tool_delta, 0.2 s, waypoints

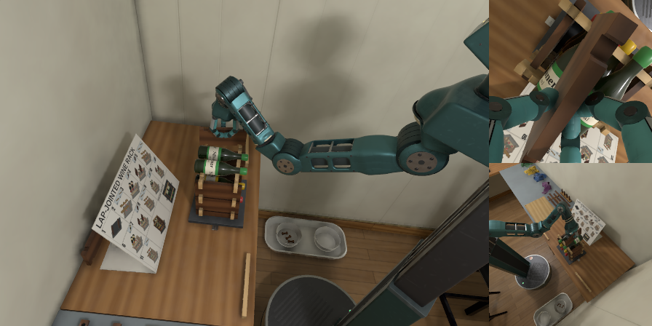R -8 677 812, -2 100 5, 10 6 -99, 7, tips 0 -21 153, 6 3 148, -6 4 148. Base. Camera 1026, 7 71 70, 100 -10 0

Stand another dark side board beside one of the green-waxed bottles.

R509463525499501516510t500540472i488478485m512479486 B500500501
